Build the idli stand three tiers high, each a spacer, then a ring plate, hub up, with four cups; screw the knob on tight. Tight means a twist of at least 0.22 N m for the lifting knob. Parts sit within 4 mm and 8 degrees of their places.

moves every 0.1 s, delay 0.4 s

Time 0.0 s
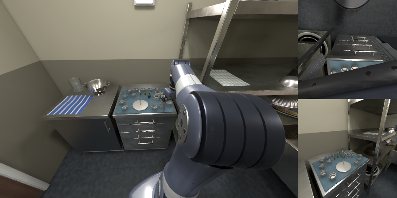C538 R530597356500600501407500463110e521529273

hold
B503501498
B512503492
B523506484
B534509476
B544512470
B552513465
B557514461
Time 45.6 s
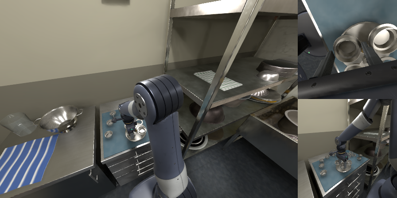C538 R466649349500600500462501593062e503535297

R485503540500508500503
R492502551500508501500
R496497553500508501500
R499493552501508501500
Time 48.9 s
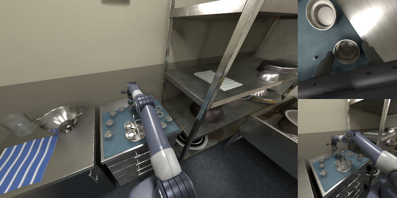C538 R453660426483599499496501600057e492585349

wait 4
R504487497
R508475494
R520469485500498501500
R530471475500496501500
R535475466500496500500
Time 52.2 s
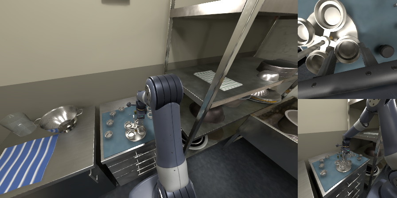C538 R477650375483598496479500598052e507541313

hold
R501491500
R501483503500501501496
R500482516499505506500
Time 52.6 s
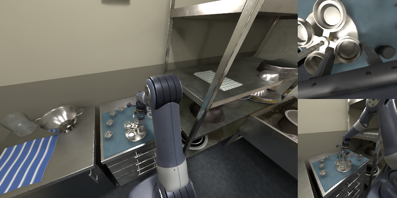C538 R477650375483598496479500598063e507541313

R500488530498510512482
R500495541498514518500
R499500545499516521481
R499503547500517522500
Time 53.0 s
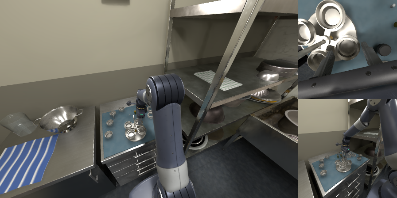C537 R477645378479598496482500598059e509541313

R500505547502518522493
R500509544503517520500
R501511540504514518500
R501512527503509512500
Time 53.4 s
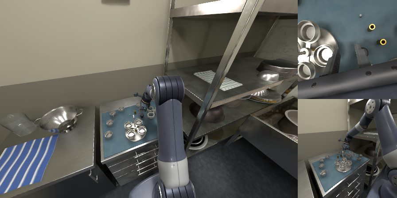C538 R476644397452587502504501600031e514548325

R501511514502505506500
R499506505501502503500
hold
hold
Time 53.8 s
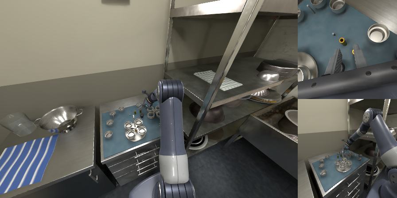C538 R476649413433572516524501597028e519557335

hold
hold
hold
hold
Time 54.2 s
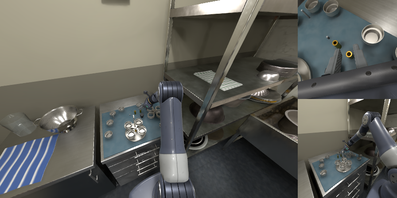C538 R476651415431571518526501597028e519558337

hold
R499510499
R499519499500500500497
R499521499
R500516499
R500509499
hold
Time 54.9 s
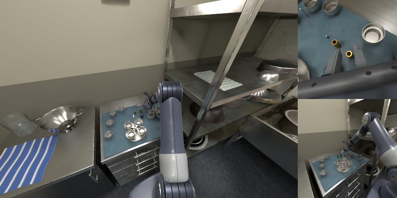C538 R476655415431571518526501597025e519560339

hold
R501499499501500500483
hold
hold
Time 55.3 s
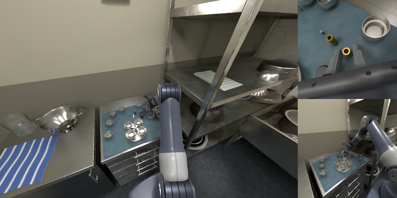C538 R476660415431571518526501597025e518563341

R500499499
hold
hold
R500486499
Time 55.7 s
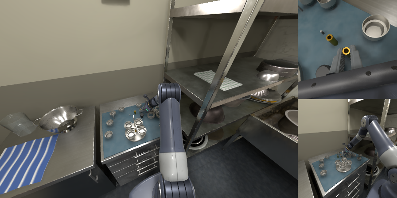C538 R476660415431570518526500597015e519562341

R500472499
R500459495500501500500
R499452490499502500500
R499452481500502500500
R497456473500502500500
R496460464500503500500
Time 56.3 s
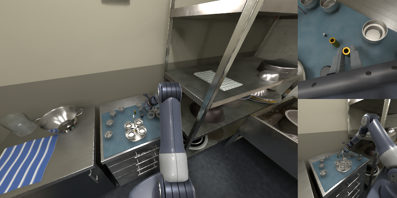C538 R476652414432570519526500597014e519557336

R496465459500503500500
R496469457500503500500
R495472454499503500500
R495476453499503500500
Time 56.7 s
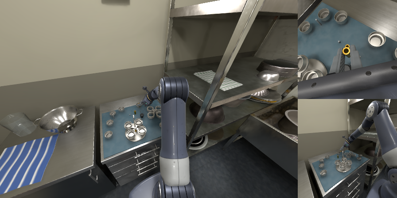C538 R475634407432571521529500596014e518547324

R496478452500503500500
R495482453500503500500
R495486456
R497492466499501500500
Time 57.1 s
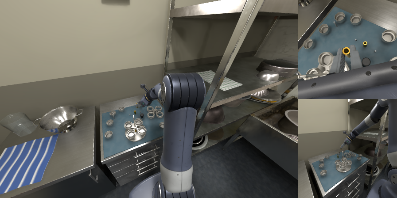C538 R472619386434571525535500594014e518533297

R498498479
R499500490
hold
hold
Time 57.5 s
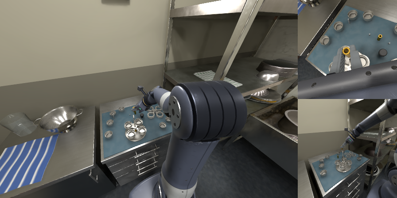C537 R470612367435571528539500592014e520529276

R501500501
hold
R500502500499500497500
R500505499498500495500
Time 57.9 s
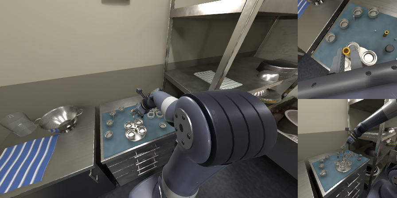C537 R470612362435571527539501592014e520529274

R500507500
R501508500500500499500
R500510500
R499511500
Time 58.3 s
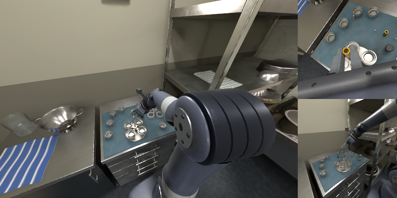C537 R470613362437573526539500592014e520529275

R499511500
R499510499
hold
R499502500
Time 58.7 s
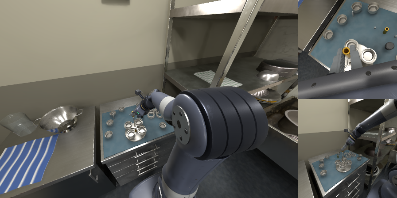C538 R470616363438574526539500592014e520529276

hold
hold
R500507499501500503500
R501516499502500505500
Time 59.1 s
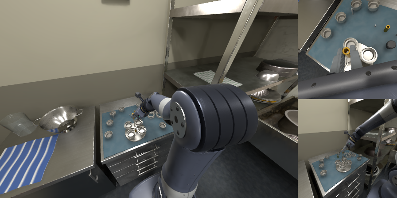C538 R470620363438574526539500592014e519530279

R501528498
R501535498
R500537498
R500534498
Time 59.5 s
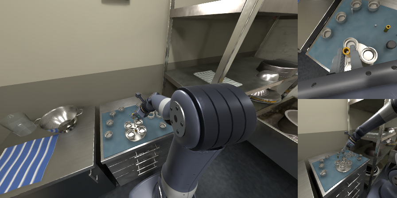C537 R470622363436572527539500592014e519530281

R501525498
R501516498
R500510498
R500506498500500501512
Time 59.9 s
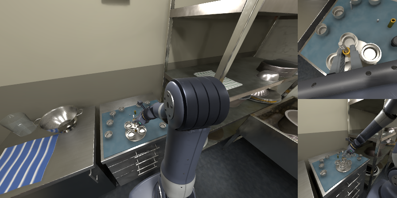C538 R470637362435571528539500592014e517532293

hold
hold
hold
hold
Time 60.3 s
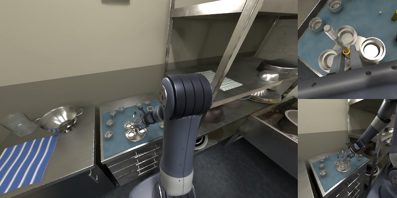C538 R470644362435571528539500592014e516534298

hold
R500500500
R501499500
R507493497
R514485496
R520478504500501500500
R523476515500503500503
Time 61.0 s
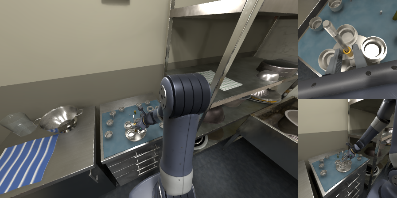C538 R470644362435570528539500592026e517534298

R527484529499505500500
R529495540500507500503
R530504546500508500500
R529507546500508500503
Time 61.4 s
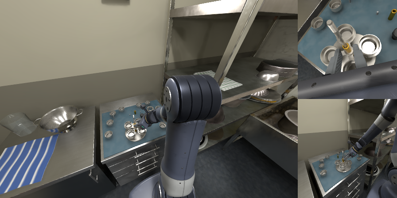C537 R477637363435570529540500591027e520532291

R528510545500508499500
R527513545500508499500
R526515545501508500500
R526517543501508500500
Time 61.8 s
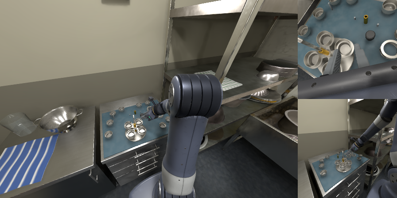C538 R489636380438571535550501587035e523535303

R524519542501508500500
R521520537500507500503
R515518525
R508515513501502500500
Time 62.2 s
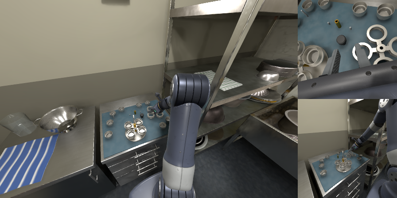C538 R501642400443571542559500581035e527543318

R503508505
hold
hold
hold
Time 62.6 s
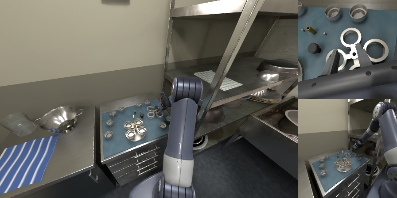C538 R509650414446571545565501576038e531550328

hold
hold
R500506499
R500513499500500500497
R500514499
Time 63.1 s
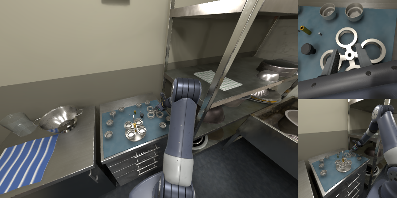C538 R509651415446570547566500575038e531551328

R501511499
R501506499
hold
hold
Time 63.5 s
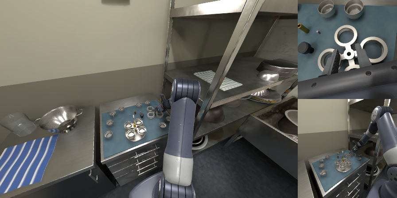C538 R509655415446570546566500575035e531552330

R500499499500500500480
hold
hold
hold
